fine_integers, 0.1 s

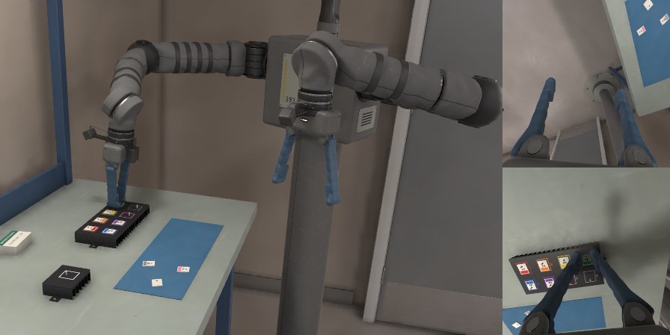R 608 -215 891, 4 -9 -100, -88 -48 1, 17. L 529 296 1058, 0 0 -100, -11 -99 0, 124. Camera 1305 779 1404, -74 -59 -32, -64 77 6
60791,-21536,89077,26560,-15683,1198,1681,52881,29627,105832,31370,-1674,9,12400

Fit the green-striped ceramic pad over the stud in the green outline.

60794,-21536,89012,26551,-15668,1188,2792,52892,29626,105829,31370,-1674,8,12400
